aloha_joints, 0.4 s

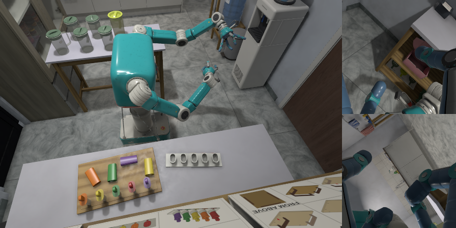R joints 50 7 -26 79 -104 49 31, 556 105 808, 23 94 -24, -96 17 -23, 56, tips 0 -49 124, 19 0 91, 0 20 124, -19 0 91. L joints 78 20 -2 62 -110 80 -50, 677 65 1007, 35 -83 -44, -4 -48 88, 54, tips 0 34 123, 95 0 110, 0 -33 123, -95 0 110. Torso joints 277. Base. Camera 143 -932 1732, 7 57 -82, 99 -12 0
[1.358, 0.343, -0.030, 1.075, -1.921, 1.403, -0.865, 0.43, 0.000, 0.034, 0.123, 0.095, 0.000, 0.110, 0.000, -0.033, 0.123, -0.095, 0.000, 0.110, 0.870, 0.126, -0.452, 1.377, -1.821, 0.857, 0.533, 0.44, 0.000, -0.049, 0.124, 0.019, 0.000, 0.091, 0.000, 0.020, 0.124, -0.019, 0.000, 0.091, 0.277, 0.000, 0.000, 0.000]

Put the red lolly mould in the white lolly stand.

[1.356, 0.342, -0.030, 1.074, -1.921, 1.403, -0.866, 0.43, 0.000, 0.034, 0.123, 0.097, 0.000, 0.108, 0.000, -0.034, 0.124, -0.097, 0.000, 0.108, 0.807, 0.096, -0.408, 1.181, -1.546, 0.367, 0.575, 0.44, 0.000, -0.049, 0.123, 0.019, 0.000, 0.091, 0.000, 0.019, 0.124, -0.019, 0.000, 0.091, 0.277, 0.000, 0.000, 0.000]
